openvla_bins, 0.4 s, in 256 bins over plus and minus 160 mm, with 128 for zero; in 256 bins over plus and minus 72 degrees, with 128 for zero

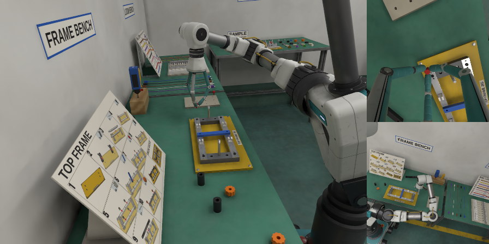R 58 -83 1089, 3 89 46, 64 34 -69, 10, tips 0 -12 199, 8 5 199, -11 7 199. Base. Camera 510, -7 -89 -46

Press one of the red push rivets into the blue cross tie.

126 157 63 128 128 129 0 128 128 128 128 128 128 128 128 128 128 128 128
